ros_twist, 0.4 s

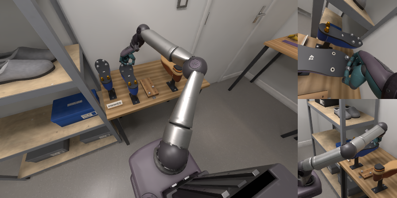R 660 -8 166, 0 0 -100, 47 88 0, 6, tips 18 31 105, 18 60 108, 6 43 73, -10 40 65, -21 39 59. Base. Camera 11 123 627, 56 -25 -79, -40 -91 0

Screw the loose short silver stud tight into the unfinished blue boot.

twist: {linear: {x: -0.003, y: -0.003, z: 0.000}, angular: {x: 0.00, y: -0.01, z: -1.82}}
gripper: {position: 0.000}
thumb: {thumb_x: -0.001, thumb_y: 0.010, thumb_z: -0.004}
index: {index_x: 0.001, index_y: -0.011, index_z: -0.005}
middle: {middle_x: 0.000, middle_y: 0.000, middle_z: -0.006}
ring: {ring_x: 0.000, ring_y: 0.000, ring_z: -0.006}
little: {little_x: 0.002, little_y: 0.000, little_z: -0.008}
cmd_vel: {linear: {x: 0.000, y: 0.000}, angular: {z: 0.000}}
